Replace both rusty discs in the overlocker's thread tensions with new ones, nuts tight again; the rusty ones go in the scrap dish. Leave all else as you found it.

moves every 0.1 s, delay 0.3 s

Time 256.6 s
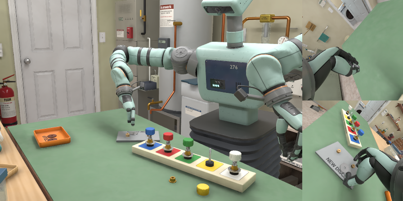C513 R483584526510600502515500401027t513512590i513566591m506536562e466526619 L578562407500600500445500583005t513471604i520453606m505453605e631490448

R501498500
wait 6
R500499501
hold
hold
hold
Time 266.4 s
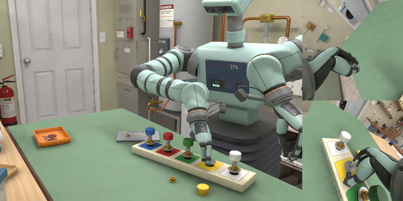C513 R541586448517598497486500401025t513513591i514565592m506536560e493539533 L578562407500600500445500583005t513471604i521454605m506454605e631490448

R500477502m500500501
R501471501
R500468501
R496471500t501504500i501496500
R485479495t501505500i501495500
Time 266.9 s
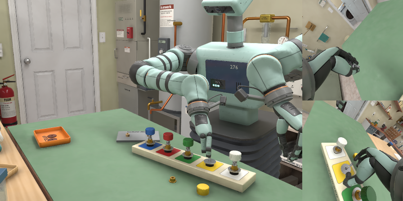C513 R541578448517598497486500401027t513512590i513567591m506536562e492535532 L578562407500600500445500583005t513471604i521454605m506454605e631490448

R472487489
R461493483i500495500
R455501480i500496500 Lt503489496m499504498
R457513482t500501500
R465524486t499499500
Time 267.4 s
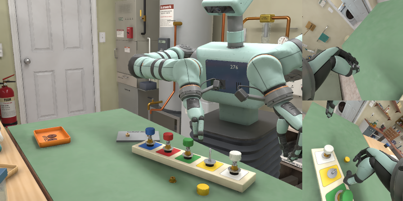C513 R532567444517598498486500401020t514516590i514562591m506536562e491529533 L578562407500600500445500583005t513471604i521454605m506454605e631490448

R480533493t500499500 Lt502491497
R493533498t500501500 Lt501494498i498505498m500503499
R499524501t500503499i500498499m500500499
R500514502i500497499m500500497
R501506502500500500500t501503500i500500501m499500500 Lt500493498
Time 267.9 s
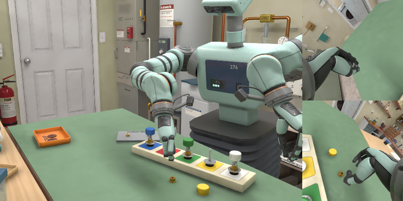C513 R515580436518598498486500401018t514517591i514558591m506536562e492536532 L578562407500600500445500583004t514470604i521453605m505454605e631490448

R501502502t500501500i500499500m500500501
Ri500502501m500500502
Ri500501500
hold
hold
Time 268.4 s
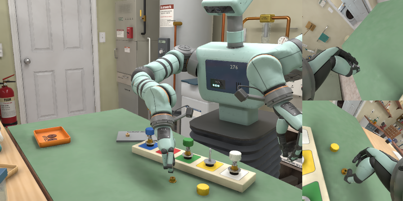C513 R515586435518598498486500401014t514520590i514557591m505536562e494541532 L578562407500600500445500583005t514471604i520453605m505454605e631490448

Rt500500501
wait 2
R500503503
R501508504 Lt499493498m500502499
R501513504
R500516503t501503499i500497500e503507500
R500513502t501505499i501495500
R500508502t501505500
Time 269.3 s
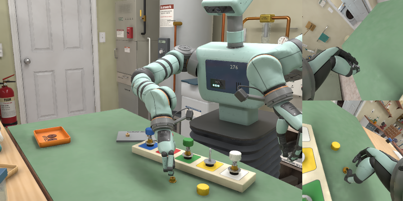C513 R515589436518598498486500401014t514520591i514558591m505536562e493542533 L578562407500600500445500583005t514471604i520453605m505454605e631490448

R500503502i500495500
R500500502i500495500
Rt500502500i500495500
Rt500502500i501495500
Rt500499500i500499500
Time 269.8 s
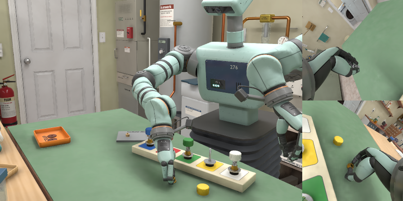C513 R515595436518598498486500401007t515525591i515553591m505536562e494544533 L578562407500600500445500583005t513471604i520453605m505454605e631490448

Rt500501498i500498498m500500499 Lt501492498m500503499
Rt500504497i500496497m500500497
R500493502t500506497i501495497 Lt501491497m500503498
R501485502i501496498m500500497 Lm500504498
R501474502t501506498i501494498m500500497
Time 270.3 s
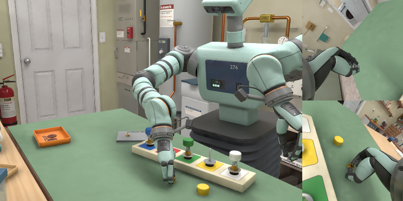C513 R515595436518598498486500401005t515525590i515549591m505536562e494545533 L578562407500600500445500583005t512471604i520453605m505454605e631490448

R500466502
R501460503m500500497 Lt501491497
R505457504
R515461507 Lt501490497
R525468512m500500498 Li499506498
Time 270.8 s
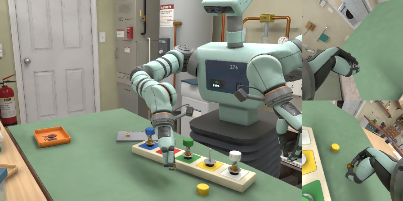C513 R515583436518598498486500401004t515526590i515548592m505537557e492540533 L578562407500600500445500583005t512471604i520453605m506454605e631490448

R536480517e499485500
R544492519
R541499518m500501498
R534503516
R522505511
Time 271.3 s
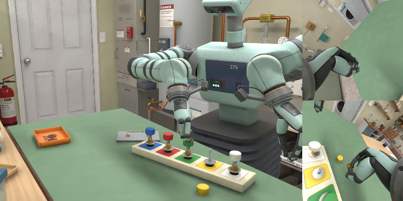C513 R528567442517598497486500401004t515526590i515548592m506537554e490529533 L578562407500600500445500583005t512471604i520453605m506453605e631490448

R511506506
R504504503
R501501502
hold
R500499502
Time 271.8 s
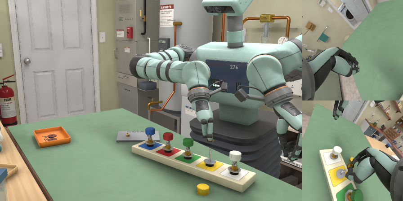C513 R541570447517598498486500401004t515526590i515548592m506538553e492529532 L578562407500600500445500583005t512471604i521453605m506453605e631489448

hold
hold
Lt502490497m499505498
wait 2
R501503502
R501508503
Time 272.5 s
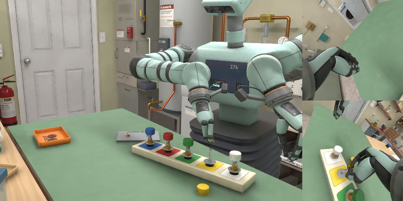C513 R541571447518598498486500401004t515526590i515548592m506538553e492529532 L578562407500600500445500583005t512471604i521453605m506453605e631489448

R500509503
R500508502 Lt501492498i498506498
R500506501 Lt501494498i498505498m501503498
R500506501
R500508502
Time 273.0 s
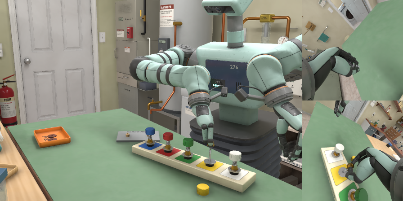C513 R542574448518598498486500401004t515526590i515548592m506538553e492531532 L578562407500600500445500583004t513470604i521453605m505454605e631489448

R500511502 Lt501492498m500502499
R501513502
R500513502
R500510502
R500506502t501504499i501495497 Lm499503499
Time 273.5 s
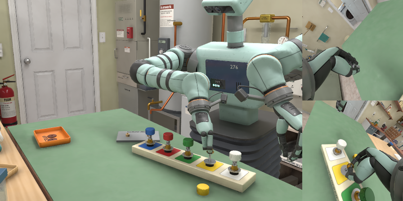C513 R541579448518598498486500401004t515526590i515548592m506538553e492534532 L578562407500600500445500583005t513472604i520453605m506454605e631489448

R500503502t500501500i500498499 Lt501491497
Rt500499500i500501500
Rt500499500
Rt500498500i500502500 Li499506498m500504498
Rt500497500i500503500
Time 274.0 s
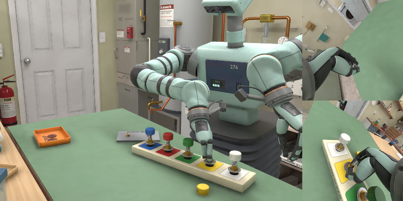C513 R541585448518598498486500401004t515526590i515548592m506538553e493538532 L578562407500600500445500583005t513471604i520453605m505454605e631489448

Rt499494501i499508500m500500501
Rt499496500i499508500m500499505
R500497501t499498500m500500505
R500492501m500500505
R501485502m500500505
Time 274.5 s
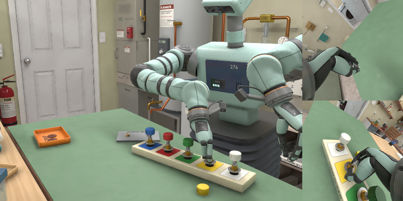C513 R541585448518598498486500401009t515523590i515552592m506538553e493538532 L578562407500600500445500583005t513471604i520453605m505454605e631489448

R501477502
R500471501m500500503
R500470501
R498472503 L499498503
R494474506500501500500 L496498507
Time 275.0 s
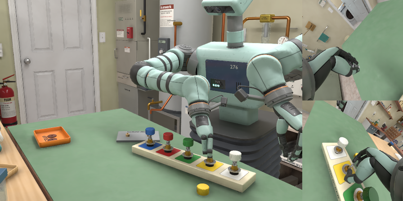C513 R542579448518598498486500401015t514520591i514559592m506537561e492535532 L578562407500600500445500583005t513471604i520453605m505454605e631489448

R487479511500502500500 L491499513
R477488518500504499500 L484499520
R467495525500505500500e474495524 L477500528
R461498529500506500500 L470500535
R458499531500506500500 L467500539
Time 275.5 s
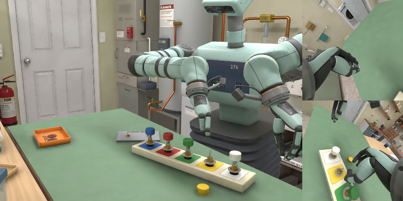C513 R540567449517598497485500401015t514520591i514559592m505537562e489527534 L577562408500600500444500583005t513471604i520453605m505454605e629489448

R458499532500506500500 L467500540
R458499532501506500500 L467501539t500490497i498507498
R458499531501507500500 L467501539e456490519
R458499531501507500500 L468501538e454485528
R458499532500506500500 L472501534t501490497e459488529
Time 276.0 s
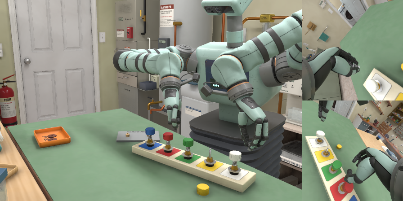C513 R518565464517598494474499404015t514520591i514559592m505537562e474525551 L560563427500600499445501583005t513471604i520453605m505454605e612484452

R460498530500506500500 L479502527e468494524
R465498526501506500500 L487503516e479499514
R473499520501504500500 L494503508e488501507
R483499513501503501500 L499502503
R491499507 L501501501
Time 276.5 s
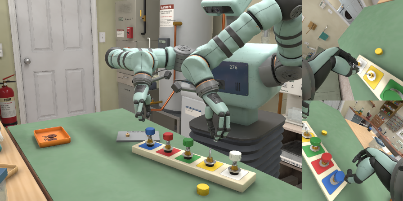C513 R496565480517598493463499407015t514520591i514559592m505537562e464524573 L545565445501600499444501583005t512471604i520453606m505454605e591477465

R496498503500501500500
R499498502
hold
hold
hold
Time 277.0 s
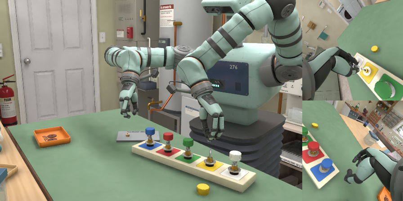C513 R485565488516598492457500409015t514520591i514559592m505537562e462524583 L542567448500600500444500583005t512471604i520453606m505454605e587477468

R501499500
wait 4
R502498500 L502499500
R503498499 L503499499
hold
hold
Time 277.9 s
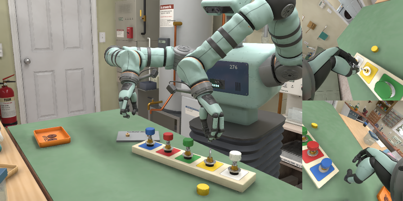C513 R484565488516598492457500410015t514520591i514559592m505537562e462524583 L542567448500600500445500583005t512471604i520453606m505454605e588477468

hold
L501504500
L501509499
L501510500e493506500
L501508500e493504502
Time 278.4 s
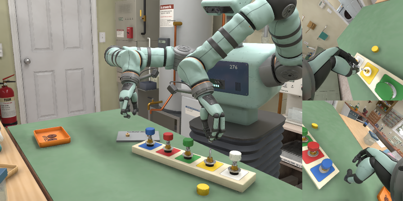C513 R485565488516598492457500410015t514520591i514559592m505537562e462524582 L542567448500600500445500583005t512471604i520453606m505454605e588477467

L501506500e494504501
L502506501e494505500
L502510501e492506501
L501512500e491507501
L501510500e492508500
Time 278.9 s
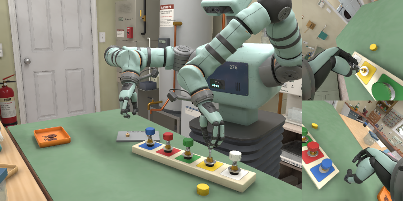C513 R485565488516598492457500410015t514520591i514559592m505537562e462524582 L542573448500600500445500583005t512471604i520453606m505454605e585479468

L501507500t502492498i499505498m500503499e494506500
L501504500t501497499i500502499m500501499e496504500
Lt500501500i500499500m500499500
L502499501t500501500i500498500m500499500
Lt500501500i500498500m500498500
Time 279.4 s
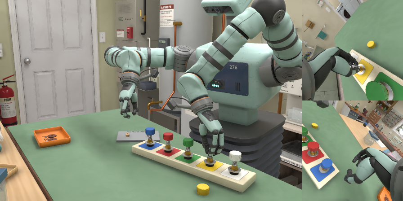C513 R485565488516598492457500410015t514520591i514559592m505537562e462524582 L542578448500600500445500583005t512471604i520454606m505454605e582482468

Lt500502500i500497500m500497500
Lt500506500i500492500m500492500
Lt501505500
L501498500t501502500i500495500
L501493500
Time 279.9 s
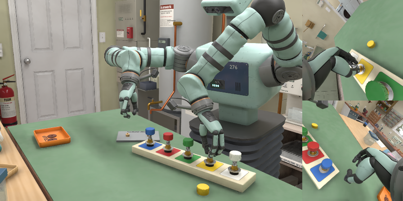C513 R485565488516598492457500410015t514520591i514559592m505537562e462524582 L542579448500600500445500583011t512474604i520450606m505451605e581482469

L501486500
L502478501
L501473500t500503500i500498500m500497500
L498475493t500508500i500492500m500492500
L496480484t500510500i500491500m500490500
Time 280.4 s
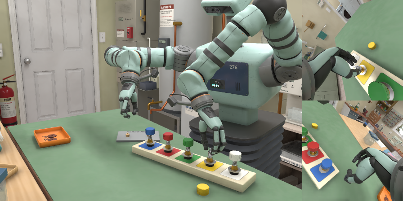C513 R485565488516598492457500410015t514520591i514559592m505537562e462524582 L542575448500600500445500583020t513477604i520444606m505444605e582480469

L491488471
L487497460
L486507456
L487517459e492538476
L492527473e492538479
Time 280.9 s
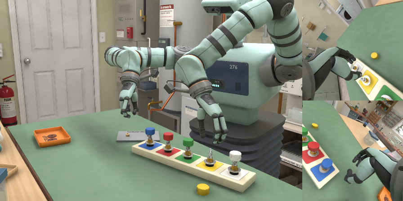C513 R485565488516598492457500410015t514520591i514559592m505537562e462524582 L539565438500600500444500583038t513486604i520435606m505435605e587477468

L497531487
L500525496
L501515500
L501507502
L501502501
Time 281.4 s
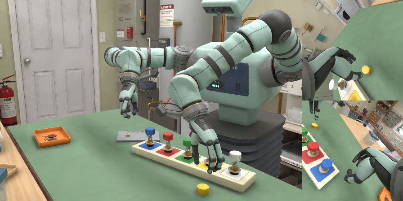C513 R485565487516598492457500410015t514520591i514559592m505537562e462524582 L533577423501600500444500583040t513487604i520435606m505434605e583493459

L501500500
hold
hold
hold
hold
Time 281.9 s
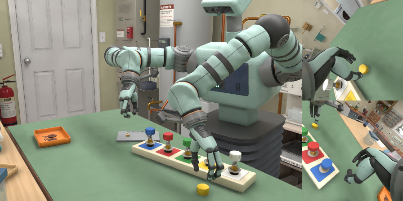C513 R485565488516598492457500410015t514520591i514559592m505537562e462524582 L533581423500600500445500583040t513487604i520435606m505434605e581496459

L501504500
L501511499
L501517499
L501519500t500497500i500503500m500503500
L501515501t500495500i500506500m500505500
L501510501t500495500
L502505501t500495500i500506500m500505500
